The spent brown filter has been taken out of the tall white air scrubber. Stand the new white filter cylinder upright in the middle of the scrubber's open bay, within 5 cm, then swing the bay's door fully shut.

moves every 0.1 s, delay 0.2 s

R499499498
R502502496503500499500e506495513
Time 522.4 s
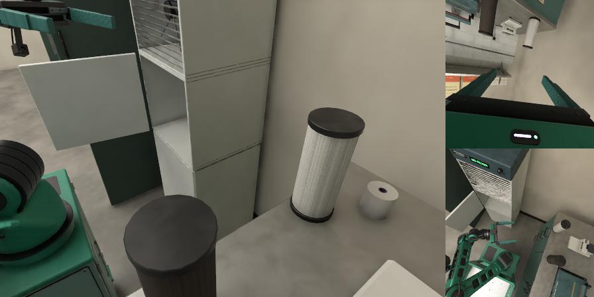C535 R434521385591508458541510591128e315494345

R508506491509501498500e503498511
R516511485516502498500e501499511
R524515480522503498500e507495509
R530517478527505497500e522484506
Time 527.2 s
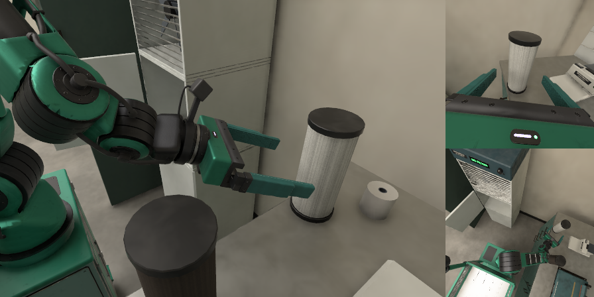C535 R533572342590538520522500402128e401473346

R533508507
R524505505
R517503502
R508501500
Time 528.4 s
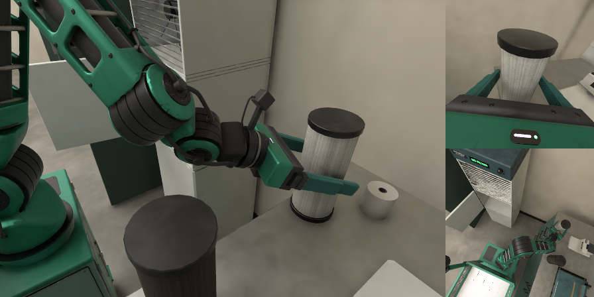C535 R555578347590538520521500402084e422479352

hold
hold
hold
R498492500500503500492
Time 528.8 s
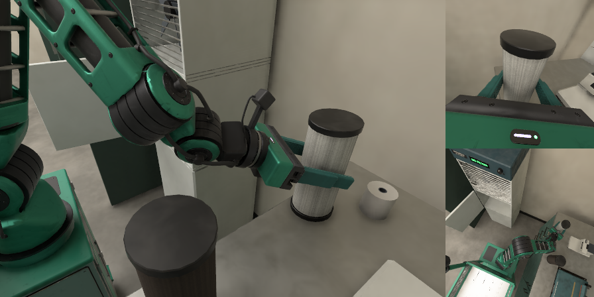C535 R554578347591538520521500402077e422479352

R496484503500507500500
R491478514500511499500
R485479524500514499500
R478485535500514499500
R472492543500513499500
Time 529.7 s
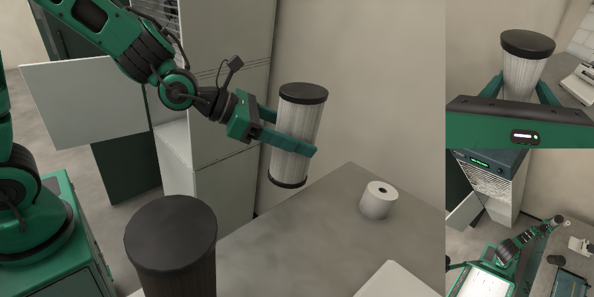C535 R543573365592538495495500400076e401474358

R463512542500504499500
R463512541500504499500
R462513540500503500500
R459513541500503500500
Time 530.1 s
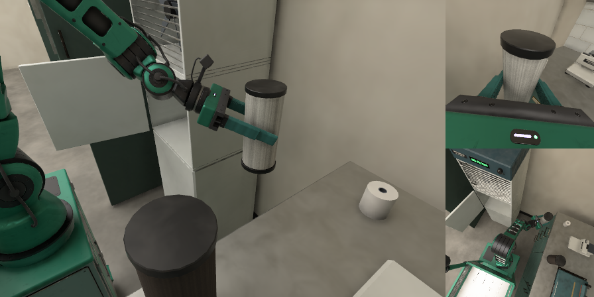C535 R528578382592538488487500401076e401475368

R459512537
R458513537500502499500
R456513537
R454514537
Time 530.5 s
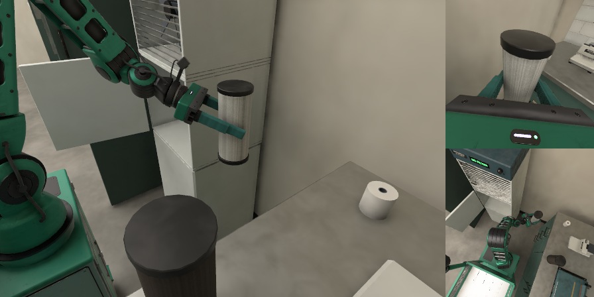C535 R513584398591538484483500401076e399478381

R455513533
R454515533500499500500
R453516532500498500500
R453516531500496500500
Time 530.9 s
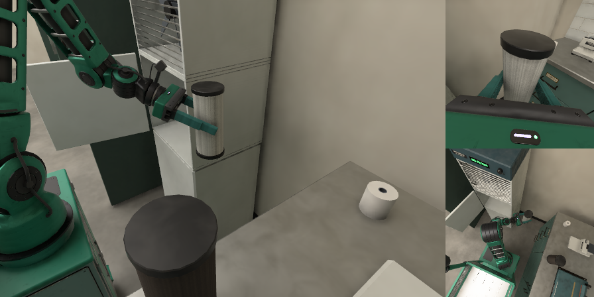C535 R495591413591537483482500402076e394482394

R454516531500495500500
R454517532500494500500
R454519535500491500500
R457520536500489500500
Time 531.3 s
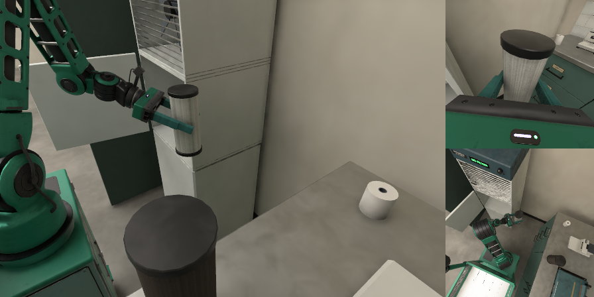C535 R477598426592537488487500401076e386487405

R459521538500487500500
R460521540500485500500
R462523542500483500500e477523527
R465523543500481500500e474524525
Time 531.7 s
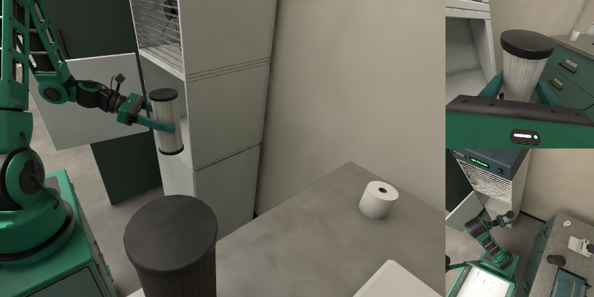C535 R459607441593537501501500400076e377494415

R469522543500481500500e481524524
R471522544500480500500
R474522542500480500500
R477521541500480500500
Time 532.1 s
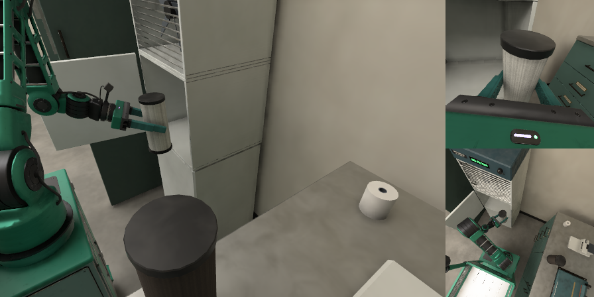C535 R445617459589537525527500404076e365502424

R478521541500480500500
R480521540500481500500
R482519536500482500500
R485515530500484500500
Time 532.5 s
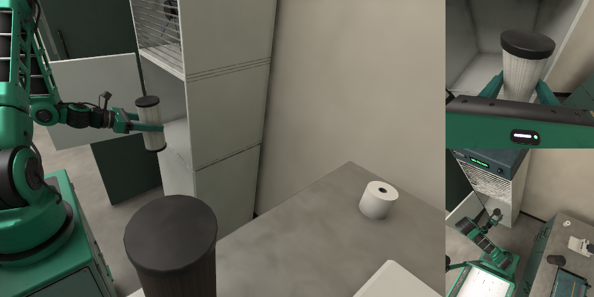C535 R436627477579537549553500415076e362512432

R489510522500488500500
R494506514500493500500
R497502506500496500500
hold
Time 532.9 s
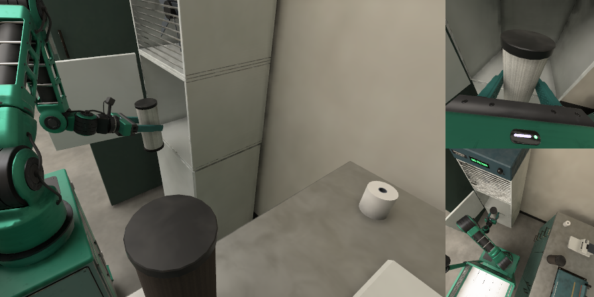C535 R429635490566537565570500429076e363519439

hold
R499497499
R500498500
R506498505
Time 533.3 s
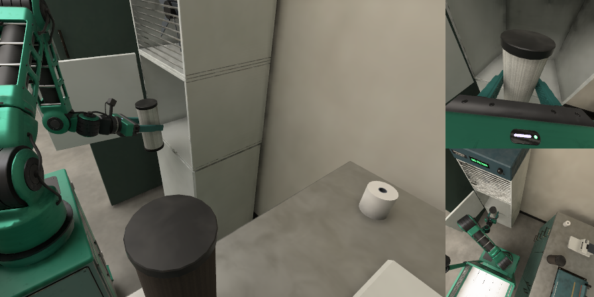C535 R429636492563537568573500431076e363520440

R513499511
R523500518
R528500523
R534500527
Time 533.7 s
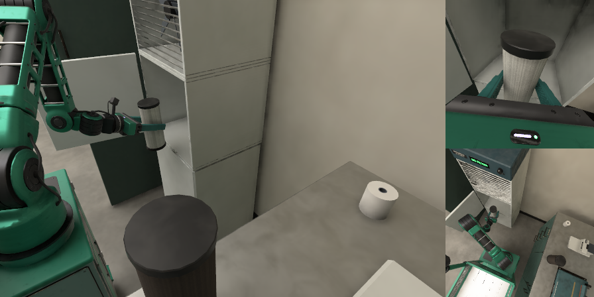C535 R432636495564537567573500431076e367520440

R534499529500500500500
R537500530
R536499530
R535499529
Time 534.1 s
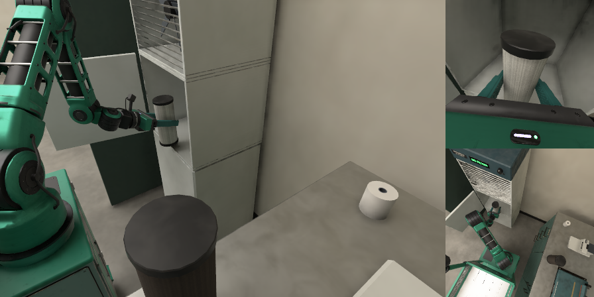C535 R445637506564537567572500431076e380519441

R535499530
R535499530
R536500530
R534499529
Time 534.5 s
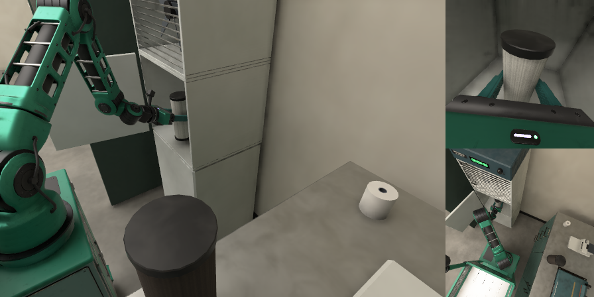C535 R460638519564537567572500431076e393520441

R531500526
R521503519
R512509511
R504511504
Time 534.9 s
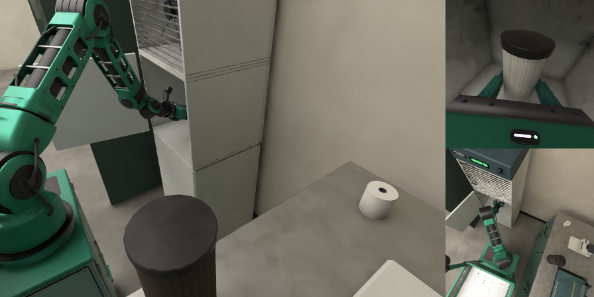C535 R476639532564537567572500431076e404525442

R500511500
R498506500
R498505500500500500540
R498503500500500500540
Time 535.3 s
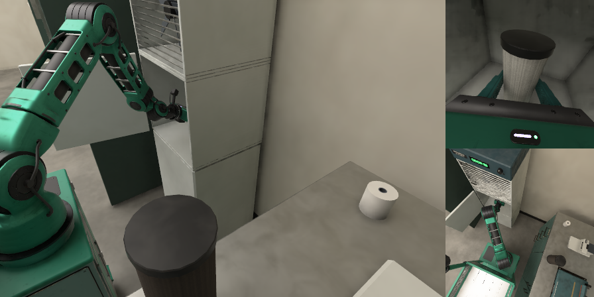C535 R479644534564537567573500431076e406529444

R498503499500500500540
R498503499500500500540
R499501499500500500531
hold
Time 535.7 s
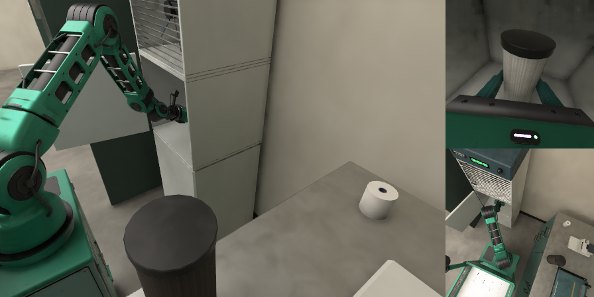C535 R479645534563538567573500431097e406529444

hold
hold
hold
hold
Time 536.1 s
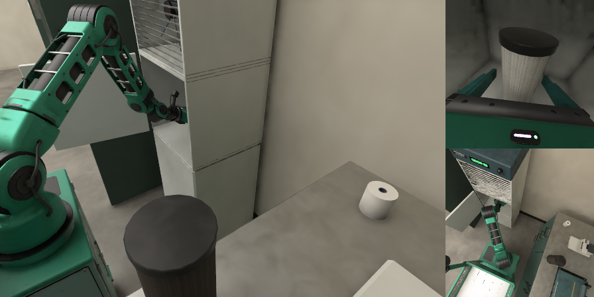C535 R479646534563538568573500431128e406530445

R492498492
R483496484
R473494474
R468493467e485495500
R462489463498499500500
